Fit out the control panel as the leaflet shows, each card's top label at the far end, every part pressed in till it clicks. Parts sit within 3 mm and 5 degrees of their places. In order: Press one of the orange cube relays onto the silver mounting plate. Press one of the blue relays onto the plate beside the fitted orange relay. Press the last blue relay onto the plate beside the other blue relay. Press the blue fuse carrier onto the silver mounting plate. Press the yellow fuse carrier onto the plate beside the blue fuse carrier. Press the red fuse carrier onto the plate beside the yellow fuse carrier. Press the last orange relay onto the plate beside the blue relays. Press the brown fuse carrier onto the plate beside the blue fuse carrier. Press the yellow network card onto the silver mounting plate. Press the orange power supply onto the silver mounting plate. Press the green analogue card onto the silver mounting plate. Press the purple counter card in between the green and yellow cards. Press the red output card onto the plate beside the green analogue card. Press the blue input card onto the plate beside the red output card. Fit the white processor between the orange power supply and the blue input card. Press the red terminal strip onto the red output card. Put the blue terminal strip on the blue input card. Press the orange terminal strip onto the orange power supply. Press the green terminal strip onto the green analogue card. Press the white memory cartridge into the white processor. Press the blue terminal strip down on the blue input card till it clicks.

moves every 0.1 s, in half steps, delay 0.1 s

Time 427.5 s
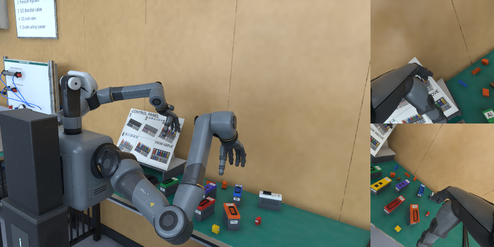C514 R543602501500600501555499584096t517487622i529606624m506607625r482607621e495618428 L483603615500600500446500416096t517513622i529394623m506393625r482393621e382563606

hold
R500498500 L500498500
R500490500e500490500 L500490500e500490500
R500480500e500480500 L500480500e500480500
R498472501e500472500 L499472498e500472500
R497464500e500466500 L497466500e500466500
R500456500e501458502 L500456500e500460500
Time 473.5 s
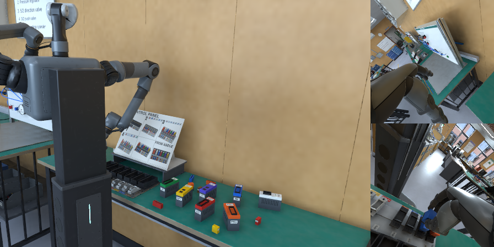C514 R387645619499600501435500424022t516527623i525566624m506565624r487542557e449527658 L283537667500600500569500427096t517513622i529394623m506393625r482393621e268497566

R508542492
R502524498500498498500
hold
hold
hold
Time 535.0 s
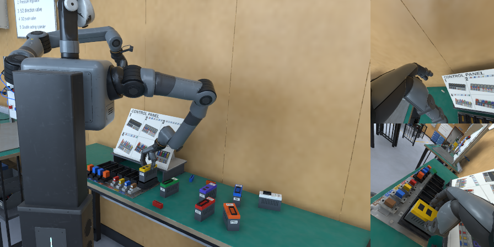C514 R457648605499600499419500558030t516523623i525569625m506569624r487542557e519540544 L412537655500600500497500400096t517513622i529394623m506393625r482393621e329497595

R500514500
R499518499
R500520500500500500500
R504516504
hold
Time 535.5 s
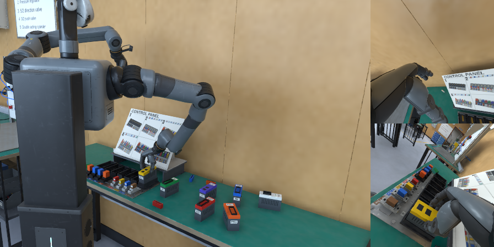C514 R456652604499600499418499558030t517522623i525568625m506568623r487542557e518544544 L411537654500600500497500400096t517513622i529394623m506393625r482393621e329497595

hold
R508528509t505535487m500485495r500501499
R508544509
R511540512t503536487m500485495
hold
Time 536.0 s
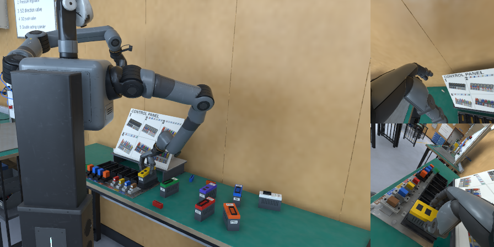C514 R455653604498600500418499557030t518521623i525566624m506567622r486543556e518546544 L411537653500600500497500400096t517513622i529394623m506393625r482393621e329497595

hold
hold
hold
hold
R514512509
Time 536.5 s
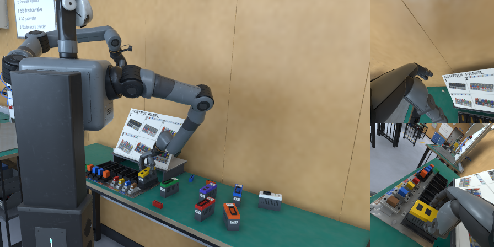C514 R455654604499600500418499558029t518520623i525566624m506566622r486543556e518546544 L411537653500600500497500400096t517513622i529394623m506393625r482393621e329497595

R514494509
R512494510
R511494512
hold
R503498500t503536488m500484494
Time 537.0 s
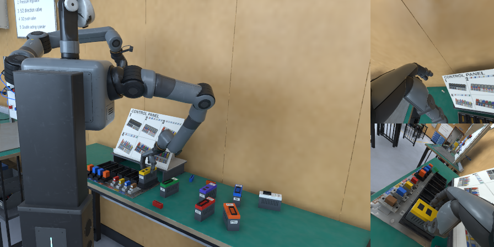C514 R456652605499600499418500558030t517521623i525567624m506568624r486543556e518544544 L412538656500600499497499400096t517513622i529394623m506393625r482393621e329497595

R503500500
R501514501
R501528501
R504532502
R506534500
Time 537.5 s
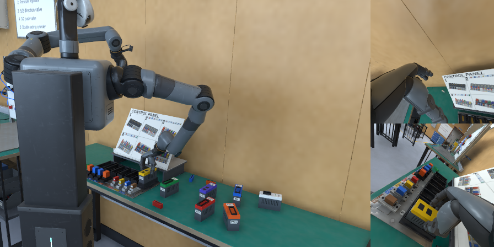C514 R456655605499600499419499558030t517521623i525567624m506568624r486543556e517547544 L411537654500600500497500400096t517513622i529394623m506393625r482393621e329497595

R504528499500500500500
hold
hold
hold
R503526500
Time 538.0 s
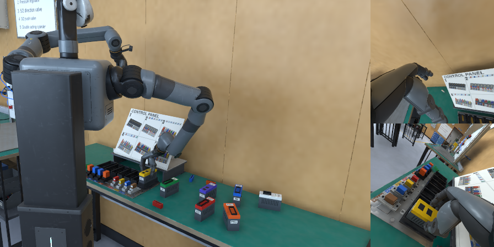C514 R456655605498600500419499558030t517521623i525566624m506567623r486543556e517548543 L411537654500600500497500400096t517513622i529394623m506393625r482393621e329497595

hold
R504524499
R504508499
R504494499
R503492500
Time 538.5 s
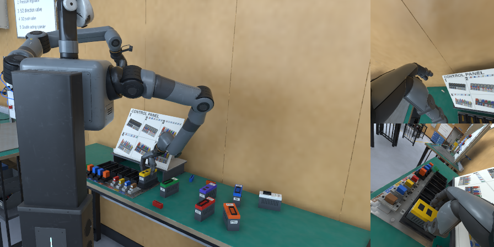C514 R456655605498600499419499558030t517521623i525567624m506567624r486543556e517547544 L411537655500600500497500400096t517513622i529394623m506393625r482393621e329497595

hold
hold
hold
R501500501t502528492i499485496m500487495
R501504501t501510498i500495499m500495498
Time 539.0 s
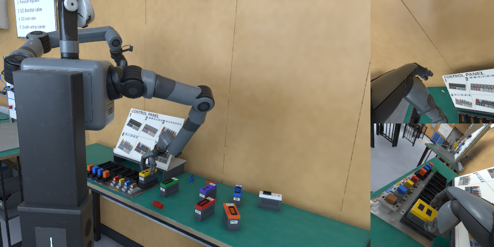C514 R457655605498600499419499558030t517521624i525567624m506568624r486543556e518547544 L412537655500600500497500400096t517513622i529394623m506393625r482393621e329497595

Rt500499500i500501500m500501500
Rt500499500i500501500m500501500
R503496500t500499500i500502500m500502500
R501486499t500498500i500502500m500502500
R501466499t500495500i500505500m500505500r500499502
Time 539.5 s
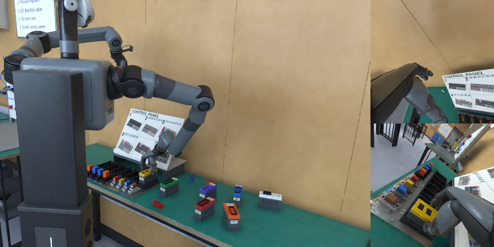C514 R457654605499600499419499558035t517519624i526571625m506571625r486543556e518547543 L412537655500600500497500400096t517513622i529394623m506393625r482393621e329497595

R504446496t500492500i501511500m500511500r500499505
R519438482500496500500t500489500i501515500m500515500r500499505
R538442464500492500500t500489500i501513500m500513500r500499505
R563462444500488500500t500493500m500507500r500499505
R580482431499484501500r500499505
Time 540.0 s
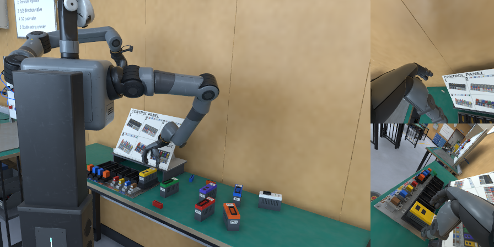C514 R463640600499600500417499555064t517506624i527587625m506587625r487541562e521534538 L412537655500600500497500400096t517513622i529394623m506393625r482393621e329497595

R590498421499480501500
R593506421501480501500
R593508421501482501500
R593508421500482500500
R592508420500482500500
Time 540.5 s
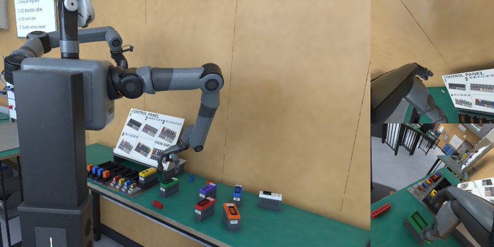C514 R490640577499600500408499538067t517504624i527588625m506588625r487540566e522521521 L412537655500600500497500400096t517513622i529394623m506393625r482393621e329497595

R592508420500482500500
R593508421501480499500
R593508421501480499500
R592508420499482499500
R592508420499482499500
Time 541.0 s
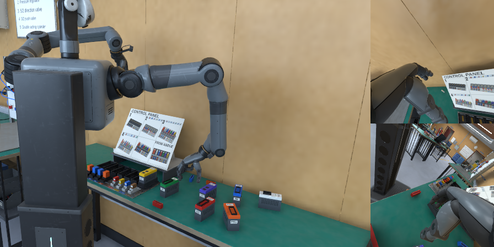C514 R512642558499600501403499523067t517504624i527588625m506588625r487540567e522517519 L412537655500600500497500400096t517513622i529394623m506393625r482393621e329497595

R592508420499482499500
R590508421500482500500
R592508420500482500500
R592508422499482499500
R587510427500482497500
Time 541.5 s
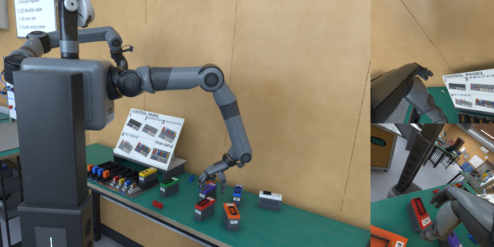C514 R537644536499600501400499506067t517504624i527588625m506588625r487540567e522522517 L412537655500600500497500400096t517513622i529394623m506393625r482393621e329497595

R579514432500482497500
R560520447499486499500
R539524463499492499500
R520522481
R507516496
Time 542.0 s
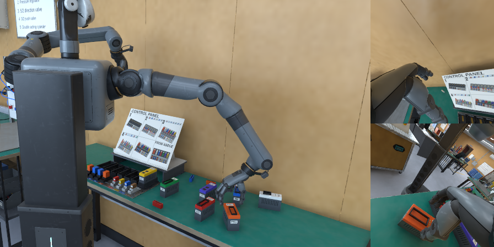C514 R554649522499600500400499494067t517504624i527588625m506588625r487540567e523536514 L412537655500600500497500400096t517513622i529394623m506393625r482393621e329497595

R501508501
R499504501500498500500
hold
R500500500500500500500
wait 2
R500506500t500505500i500495500m500495500
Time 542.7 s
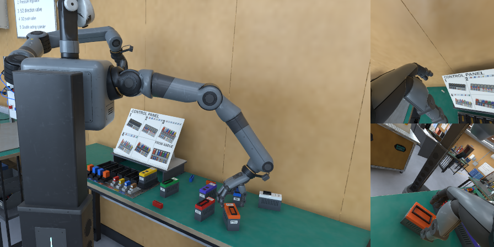C514 R554651522500600500400500493067t517504624i527588625m506588625r487540567e522539514 L412537655500600500497500400096t517513622i529394623m506393625r482393621e329497595

R500514500e497512506
R497524500m500495500e497522508
R499530501t500504500i500495500m500495500
R500528500t500504500i500495500m500495500
R501520499499500499500t500504500i500495500m500495500
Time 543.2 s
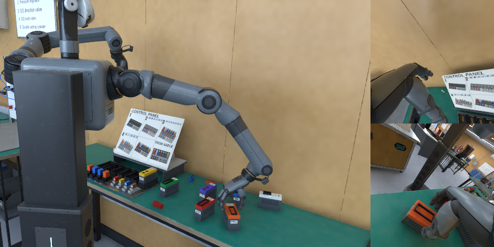C514 R554655522499600500400499493057t517510624i527583625m506582625r487540567e522544515 L412537655500600500497500400096t517513622i529394623m506393625r482393621e329497595

R500510500t500504500i500495500m500495500
Rt500504500i500495500m500494500
Rt500504500i500495500m500499500
Rt500501500i500499500m500499500
Rt501514498i500494499m500493498r500500499
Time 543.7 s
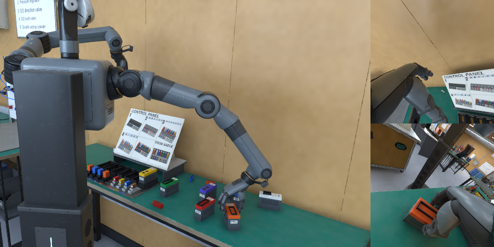C514 R554658522500600500400500493046t517514624i526576625m506577625r487540567e521547515 L412537655500600500497500400096t517513622i529394623m506393625r482393621e329497595

Rt502528494i499487497m500486495r500500497
Rt503536490i499482496m500482494
Rr500500497
R500494500t503536489i498480495m500480494r500500497
R500488500r500500497
R497470500r500500497
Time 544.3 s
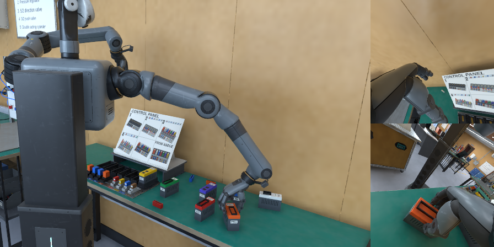C514 R554658522500600500400500493042t517517624i526575625m506575624r487540562e521547515 L412537655500600500497500400096t517513622i529394623m506393625r482393621e329497595

R493444501
R484418507r500501497
R470400515500502500500
R451396527500506500500
R432404536500508500500t505536489r500501499
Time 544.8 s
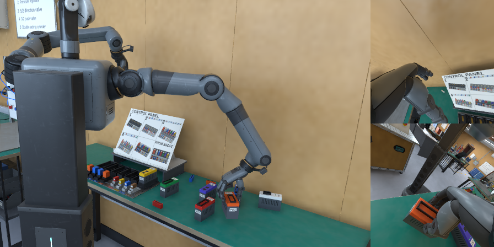C514 R551642523501600500400501494042t516517624i526575625m506575625r487541558e523527515 L412537655500600500497500400096t517513622i529394623m506393625r482393621e329497595

R415420547501510501500
R403438555500510503500
R393458559500512503500
R388474561501512501500
R385488561500512503500
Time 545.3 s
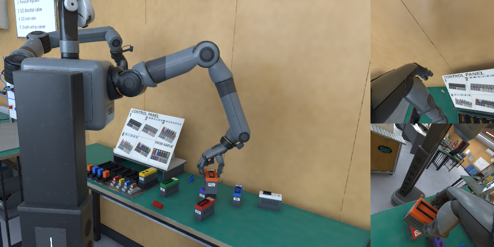C514 R529624536501600500400501503042t517517624i526575625m506575625r487542557e516500519 L412537655500600500497500400096t517513622i529394623m506393625r482393621e329497595

R386496563500512503500
R388502561501512501500
R388504561501512501500
R386506563501512501500
R386508563500512500500
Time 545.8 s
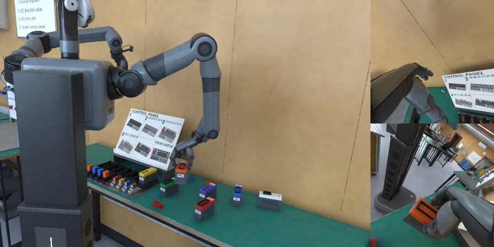C514 R495624554501600500401501515042t517517624i526575625m506575625r487542557e515497520 L412537655500600500497500400096t517513622i529394623m506393625r482393621e329497595

R387508564500512500500
R392508566500510500500
R394506569501510501500
R399506573501512501500e527606508
R404508579500514500500e520610528
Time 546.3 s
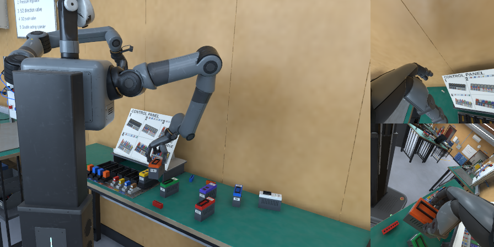C514 R468626570501600500403501524042t517517624i526575625m506575625r487542557e520511520 L412537655500600500497500400096t517513622i529394623m506393625r482393621e329497595

R405508583499512501500e508604555
R407508587499512501500
R408508592500512500500
R411506595501512499500
R412506593501514499500
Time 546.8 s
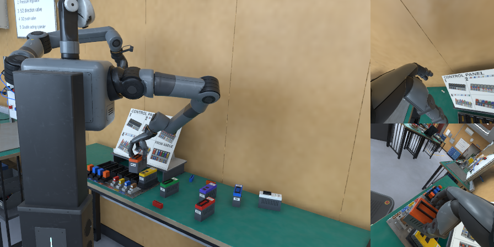C514 R443630593500600500406500535042t517517624i526575625m506575625r487542557e521538536 L412537655500600500497500400096t517513622i529394623m506393625r482393621e329497595

R415506593500514500500
R415506593500512500500
R413506595500512500500
R413506595503512500500
R413508595503512500500
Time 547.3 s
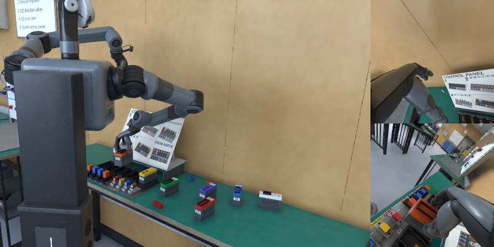C514 R417633622501600499411501546042t517517624i526575625m506575625r487542557e503556566 L412538655500600500497500400096t517513622i529394623m506393625r482393621e329497595

R413512595503514500500
R416518589501512501500
R424528582501512501500
R437538570503510500500
R456542552503508500500
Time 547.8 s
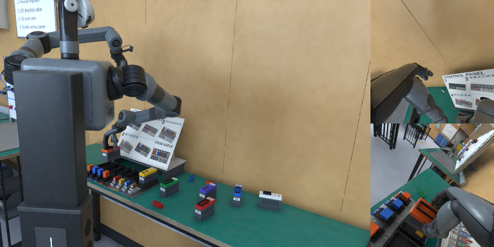C514 R396638644500600499416501555042t517517624i526575625m506575625r487542557e482563579 L412538655500600500497500400096t517513622i529394623m506393625r482393621e329497595

R473538533t503537489r500501499
R490526515
R498516504
hold
hold
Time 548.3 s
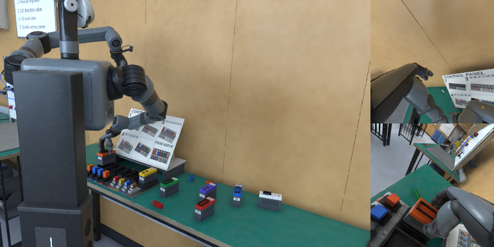C514 R389647652501600499418501557042t517517624i526574625m506575625r486543556e468568582 L412538655500600500497500400096t517513622i529394623m506393625r482393621e329497595

hold
hold
hold
hold
R500496497501502501500
R500498497503504503500
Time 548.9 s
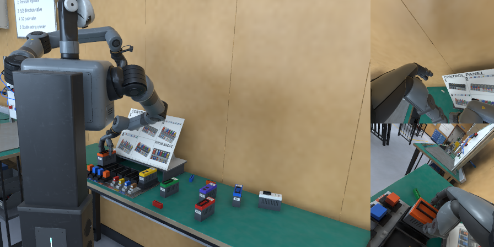C514 R389647652500600500418500558042t516517624i526574625m506575625r486543556e468568582 L412538655500600500497500400096t517513622i529394623m506393625r482393621e329497595

R500502497
R501506499
R500510500
R500512500
R499516499
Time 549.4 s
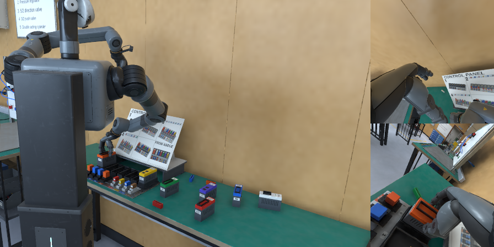C514 R389649652499600501419499559042t516516624i526574625m506575625r486543556e468570581 L412538655500600500497500400096t517513622i529394623m506393625r482393621e329497595

R500518500
R504516502
hold
hold
hold
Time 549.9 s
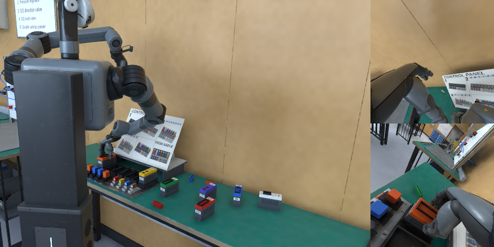C514 R389653652499600501419499559042t516516624i526574625m506575625r486543556e466572580 L412538656500600499497499400096t517513622i529394623m506393625r482393621e329497595

hold
hold
hold
R500494500
R499494499
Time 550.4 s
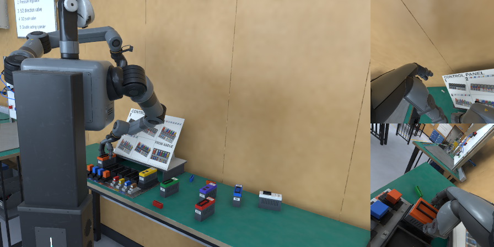C514 R389652652499600501419499559042t516516624i526574625m506575625r486543556e467572580 L412538655500600500497500400096t517513622i529394623m506393625r482393621e329497595

hold
hold
hold
R500518500
R500534500
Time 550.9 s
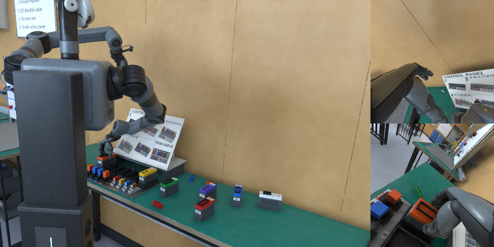C514 R389652652499600501419499559042t516516624i526574625m506575625r486543556e467571580 L412537655500600500497500400096t517513622i529394623m506393625r482393621e329497595

R499526499
R503524497
hold
hold
hold
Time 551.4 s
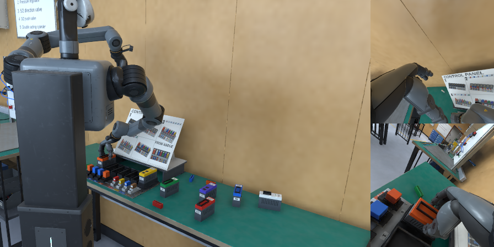C514 R389654652499600501420498559042t516515624i526573624m506573624r486543556e464573580 L412537654500600500497500400096t517513622i529394623m506393625r482393621e329497595

hold
R503506497
R503490497
R501488499
hold
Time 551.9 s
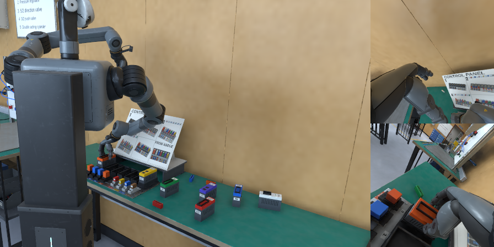C514 R389654652500600501419499559042t516515624i526573624m506574625r486543556e466572580 L411538656500600499497499400096t517513622i529394623m506393625r482393621e329498595

hold
hold
R500498500t503528493i499486497m500486495
R500502500t501510499i500495499m500495499
Rt500499500i500501500m500501500
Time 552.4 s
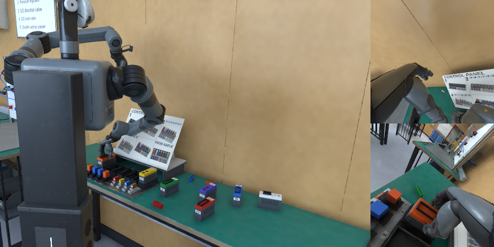C514 R389654652499600501419499559042t516515624i526574625m506574625r486543556e466572580 L412537655500600500497500400096t517513622i529394623m506393625r482393621e329497595

R501500499t500499500i500501500m500501500
R501494499t500499500i500502500m500501500
R503482497t500498500i500502500m500502500
R512462492500496500500t500495500i500505500m500505500r500499502
R525448482500490500500t500492499i501510500m500511499r500499505
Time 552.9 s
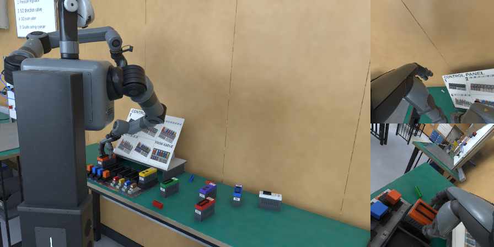C514 R389651651499600501419499559049t516513624i526578625m506578625r486543556e467571580 L412538655500600500497500400096t517513622i529394623m506393625r482393621e329497595

R548444466500478500500t501489500i501515500m500514499r500499505
R568448450499470501500t501486500i502517500m500516500r500499505
R590466435497462500500t500485500i501514500m500516500r500499505
R601484427497454500500t500486498i501510499m500515500r500499504
R607498424499452501500i501506499r500499503
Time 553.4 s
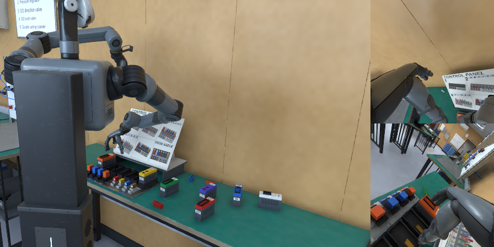C514 R409638637499600501405499532094t516491623i529601625m506603625r487541565e491566571 L412537655500600500497500400096t517513622i529394623m506393625r482393621e329497595

R607504422499452501500i501505499
R607508421499452501500m500501500
R609510423497452500500
R607510424497452500500
R607510424499452501500
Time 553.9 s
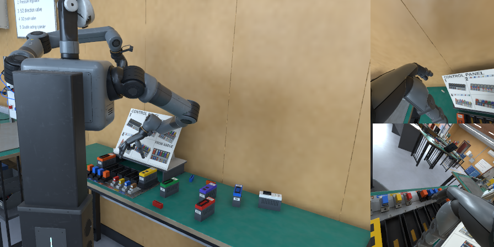C514 R438640617499600501401499489096t517487622i529606623m506607625r487540566e507562555 L412537655500600500497500400096t517513622i529394623m506393625r482393621e329497595

R609510423499454501500
R607510422497454500500
R609508423497452500500
R609510423499452501500
R603514426499454501500
